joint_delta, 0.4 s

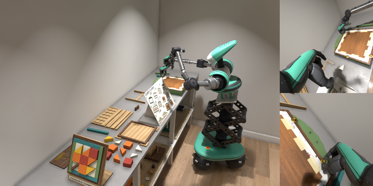R joints 94 33 -71 59 75 -60 1, 736 -188 71, 1 1 -100, 92 39 1, 4, tips 15 32 125, 16 57 125, 7 45 62, -10 43 56, -22 42 51. L joints 107 52 -44 92 90 -101 6, 528 241 349, 0 0 -100, -82 57 0, 45, tips 16 -6 121, 15 -89 124, 7 -44 74, -10 -40 66, -21 -40 59. Torso joints 158. Base. Camera -102 2269 1089, 38 -82 -43, -91 -42 0

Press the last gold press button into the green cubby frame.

R495498498496500502498516t500489499i499513500m500499505r500499504l500499503 L501498499497499499499478t500488485i501518483m500500499r500500500l500500500 B500500500
